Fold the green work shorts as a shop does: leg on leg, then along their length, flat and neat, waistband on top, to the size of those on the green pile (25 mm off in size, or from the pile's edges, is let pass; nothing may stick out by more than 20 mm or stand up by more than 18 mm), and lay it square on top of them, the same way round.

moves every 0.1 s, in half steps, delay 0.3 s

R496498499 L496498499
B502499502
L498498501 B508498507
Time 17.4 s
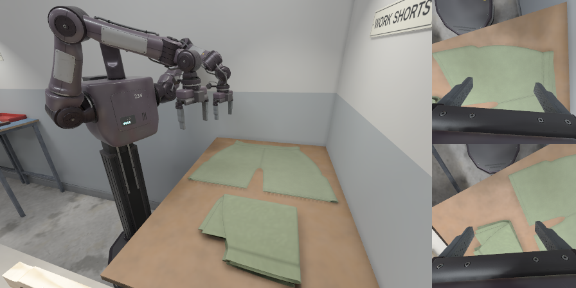C524 R478560428500600500563500578110e393476420 L508577508500600500563500578110e458491564

B515496514
B523494521
B530493527
B537492533
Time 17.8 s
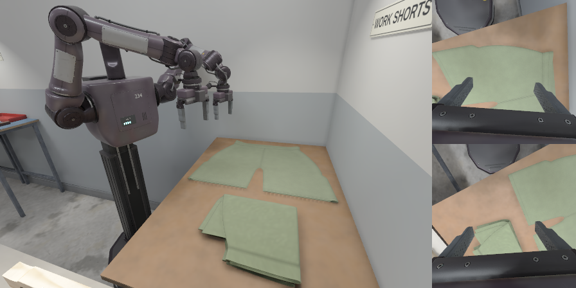C524 R479559428500600500562500578110e395476419 L508577509500600500562500578110e458491563

B542490538
R498500501 B545489541
B549489545
B551489547
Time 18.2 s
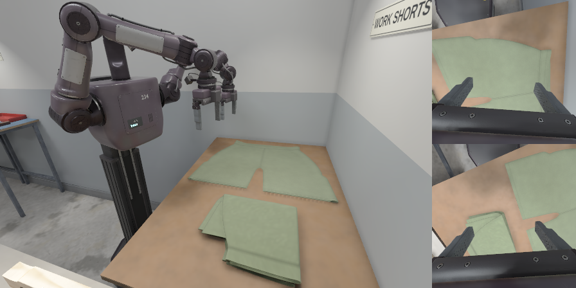C524 R494560425500600500555500584110e408476410 L515577508500600500555500584110e460491558

R498498501 B553489548
B553489548
B552489547
B549489545
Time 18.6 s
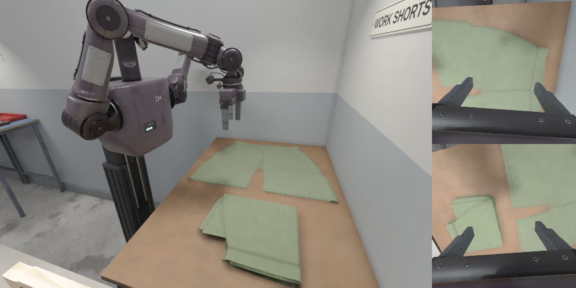C524 R515560424500600500542500591110e432476398 L525577509500600500542500591110e462491551

B546489543
B543490539
B538491534
B531493529
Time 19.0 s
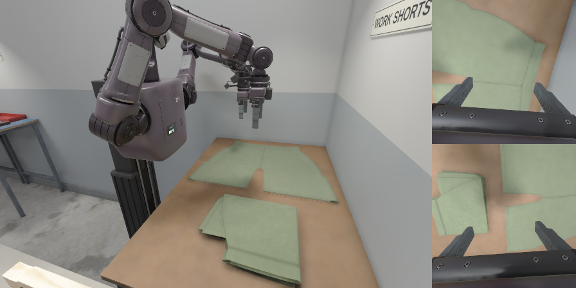C524 R538560426499600500529500596110e460476388 L535577512500600500529500596110e467491545

B525494523
B518495517
B510497510
hold
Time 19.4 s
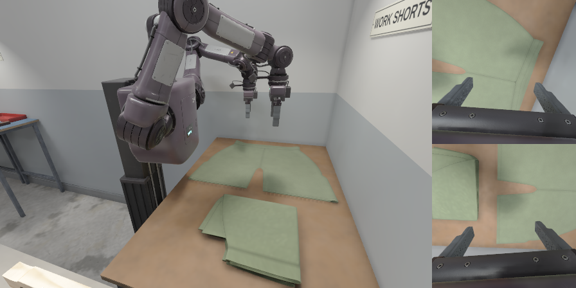C524 R554560429499600500519500598110e481476383 L542577514499600500519500598110e470491540

hold
hold
hold
hold
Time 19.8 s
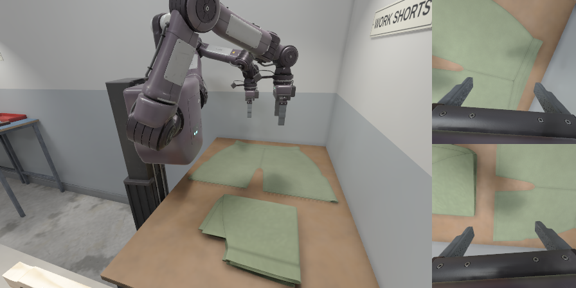C524 R557560430500600500516500599110e487476382 L543577515500600500516500599110e471492538

hold
hold
hold
hold
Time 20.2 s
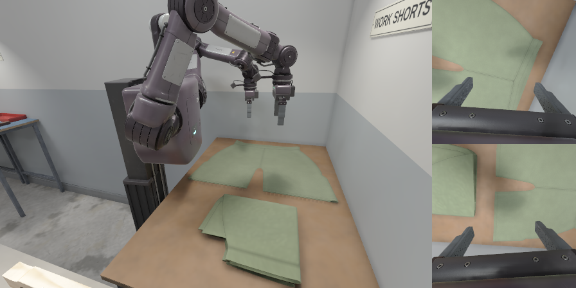C524 R557560430500600500516500599110e487476382 L543577515500600500516500599110e472491538

R497494499 L497494499
R499484498e505486503 L499482498e506484500
R499470496e505470503 L499468498e506468500
R497458497e503462503 L497458497e504458499
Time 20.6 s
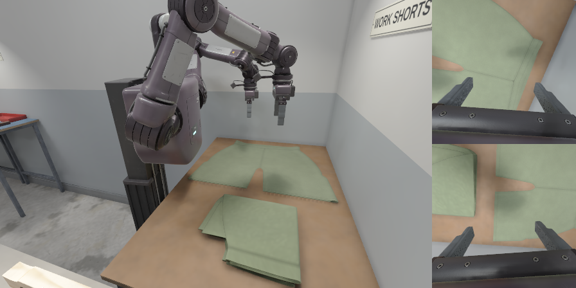C524 R557560430500600500516500599110e487476382 L543577515500600500516500599110e472491538

R495448497e499460504 L495448497e501456496
R496448499e499460504 L496448499e501458497
R497456499e504462505 L497456499e504460501
R499462498e506462504 L497462499e506460500
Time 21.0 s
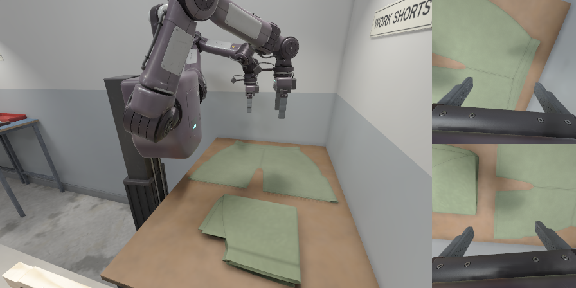C524 R557552430500600500516500599110e487470382 L543569515500600500516500599110e472485538

R499462498e505462503 L499462498e506460500
R497458497e503462503 L497458497e504460499
R495460497e503462503 L497458497e504460499
R495460497e505462503 L495460497e504460501
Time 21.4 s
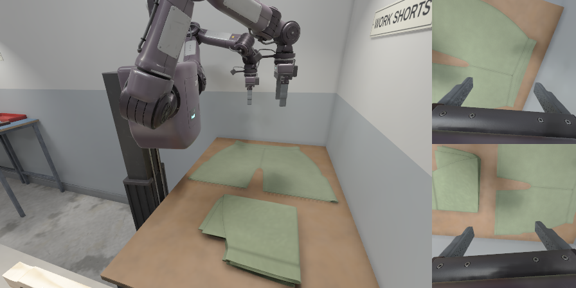C524 R557542430500600500516500599110e487461382 L543559515500600500516500599110e471476538

R497458497e505462503 L495458497e504460501
R497460499e506462504 L497458499e506460500
R497468499e508464504 L499466498e509462501
R497480499e509474503 L497480499e509472503
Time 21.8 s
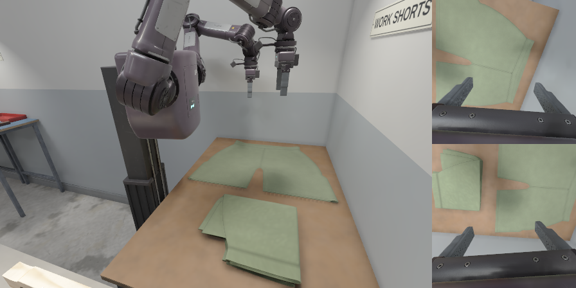C524 R557533430500600500516500599110e487452382 L543550515500600500516500599110e471467538

hold
hold
hold
hold
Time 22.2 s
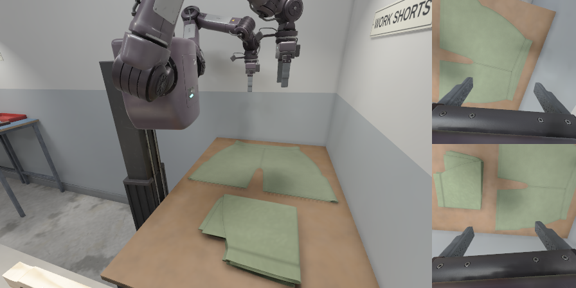C524 R557527430500600500516500599110e487444382 L543544515500600500516500599110e472459538

hold
hold
L500500500499498498500
L506504506496496495500
L511508513493494492500
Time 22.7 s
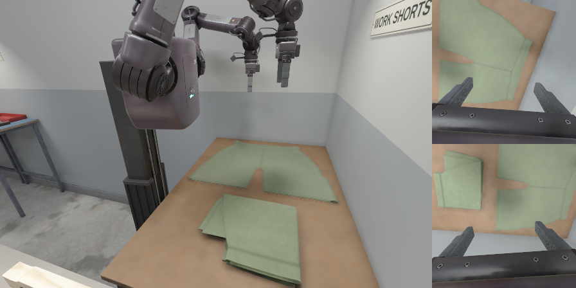C524 R557527430500600500516500599110e487444382 L543545515500600500516500599110e472459538

L515512520491492491500e495536529
L520520523488490489500e496550539
L525530525485490488500e497558541
L529538524485490486500e499568542
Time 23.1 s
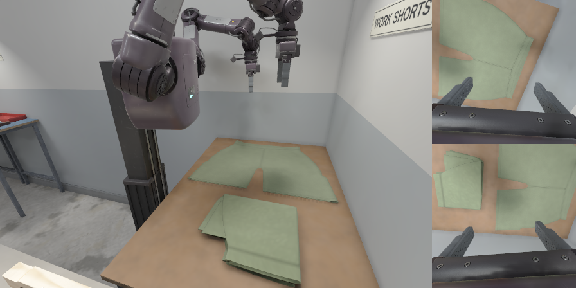C524 R557527430500600500516500599110e487444382 L545546517503600497513503599110e471461541

L534548518485490488500e506578542
L535560509486490490500e515584539
L539570497486494490500e524590534
L543574484489498491500e536590526
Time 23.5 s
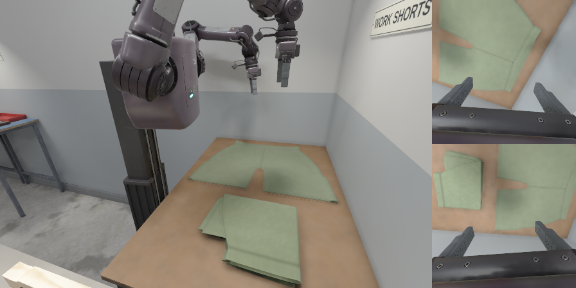C524 R557527431500600500516500599110e487444382 L551553523513598486507513599110e469474550

L545578470494500494500e552588516
L546578459496504495500e558586510
L546574449501510496500e568574501
L546568442505512496500
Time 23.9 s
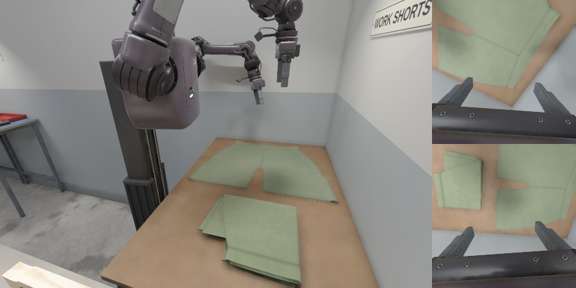C524 R557527431500600500516500599110e487444382 L560568523520595476503523597110e474494557

L544560441509514497500e577552485
L542550442513516496500e575540479
L539538447515518495500e575526473
L535528454517516494500e568516471
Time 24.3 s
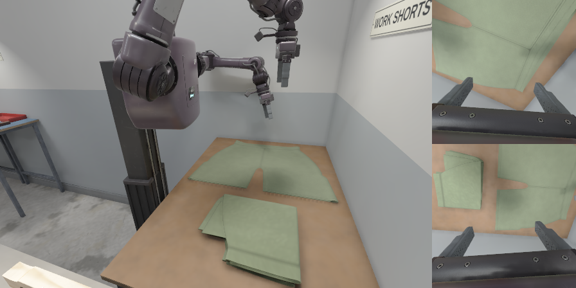C524 R557527430500600500516500599110e487444382 L571586512521594475510523597110e489510557

L530520465517514494500e558508472
L525514473515514493500e545502477
L520508478513512494500e537498479
L515502487511506496500e528496484
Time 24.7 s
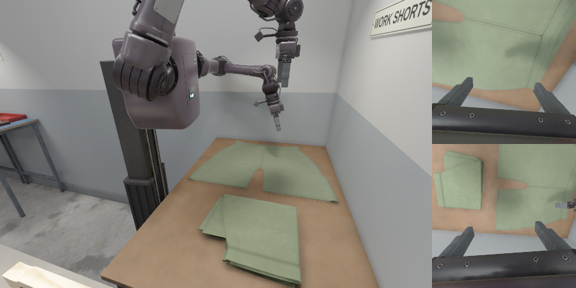C524 R557527430500600500516500599110e487444382 L581595501521596483523512596110e504516551

L506500492506504498500
L501498496
hold
hold
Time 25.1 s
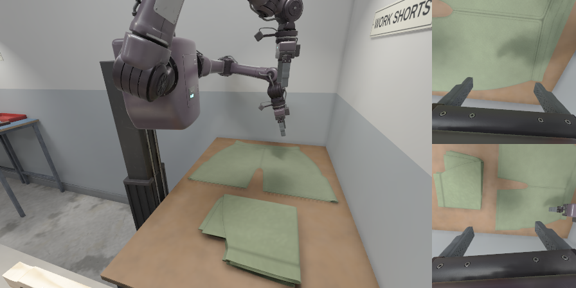C524 R557527430500600500516500599110e487444382 L586598496524597491532501595110e513516547

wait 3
L494498496
L494496496
hold
hold
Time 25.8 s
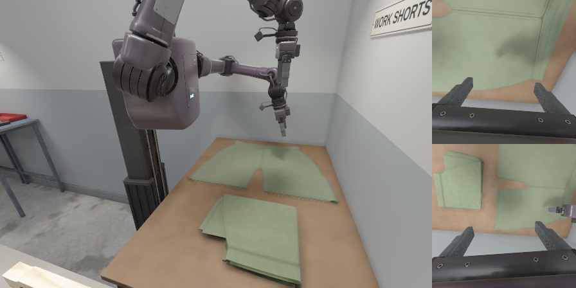C524 R557527430500600500516500599110e487444382 L587598496524597491533501595110e513516547

hold
L510510505502500499494
L521522512502500499484
L529530518
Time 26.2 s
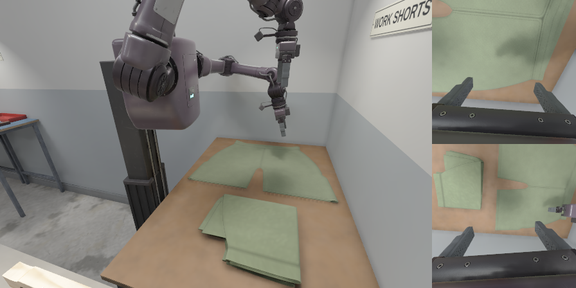C524 R557527430500600500516500599110e487444382 L586598496524597491533501595110e513516547

L537534521499500498474
L541538522
L542542524500500500474
L544544525
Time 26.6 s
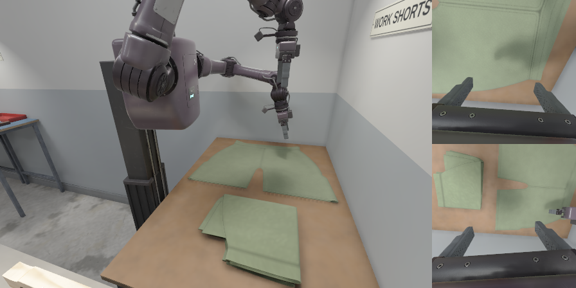C524 R557527430500600500516500599110e487444382 L592603499524597492533500595105e515517545

L544544525500500500490
L544542525
L542542524501498497491
L539538523
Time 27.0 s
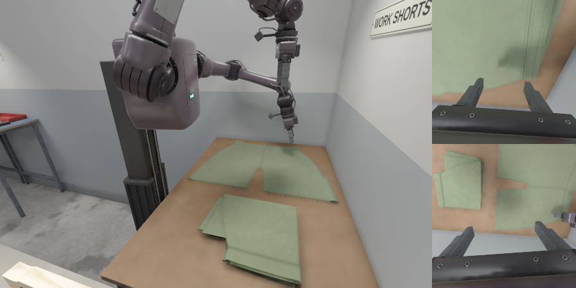C524 R557527430500600500516500599110e487444382 L602613505524597491533501594066e521521540

L537534521500500500493
L531528517
L523522513
L513512506501500497500
